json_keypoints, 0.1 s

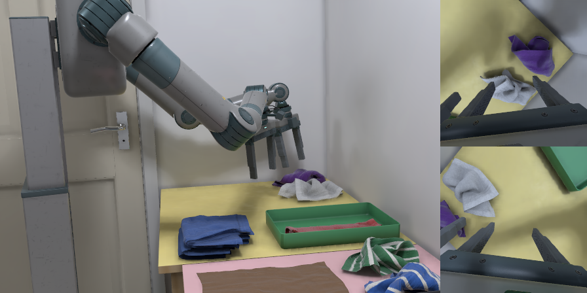R 583 30 882, 9 5 -99, -84 -53 -10, 100. L 748 139 880, 16 -11 -98, 85 53 8, 100. Base. Camera -43 -1545 1267, 29 94 -17, 95 -30 -5
{"right": {"points": [572.8, 24.0, 1001.5, 633.6, 62.0, 888.1, 532.6, -1.2, 876.0]}, "left": {"points": [728.7, 152.4, 998.0, 798.9, 171.1, 885.3, 697.8, 107.9, 875.4]}, "base": [0.0, 0.0, 0.000]}

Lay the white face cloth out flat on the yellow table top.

{"right": {"points": [577.3, 3.7, 1001.5, 634.2, 37.1, 887.2, 538.1, -14.9, 876.8]}, "left": {"points": [717.4, 160.4, 999.2, 786.2, 178.5, 886.9, 691.6, 114.5, 877.0]}}
